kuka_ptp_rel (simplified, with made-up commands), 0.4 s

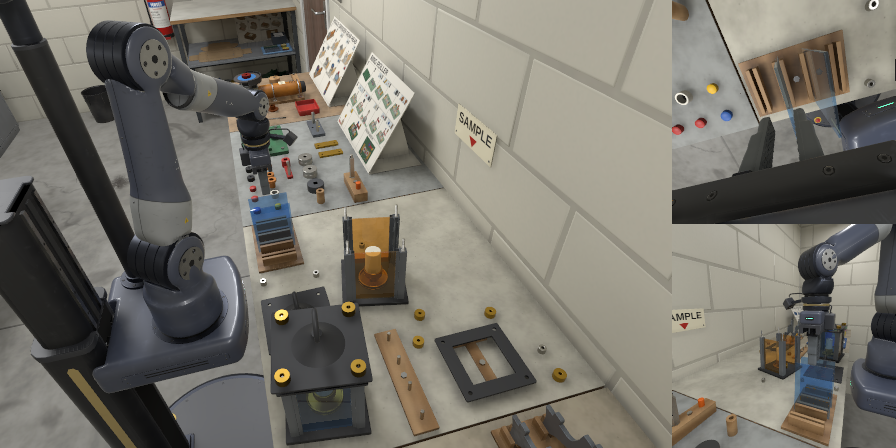R joints -52 16 104 0 60 52, 274 274 1030, 0 -1 -100, 1 -100 1, 24. Torso joints 535. Base. Camera 257 -685 1652, 16 76 -63, 97 -24 -5

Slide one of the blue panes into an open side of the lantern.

PTP_REL {A1 0.58, A2 1.43, A3 1.88, A4 0.00, A5 -3.31, A6 -0.59}
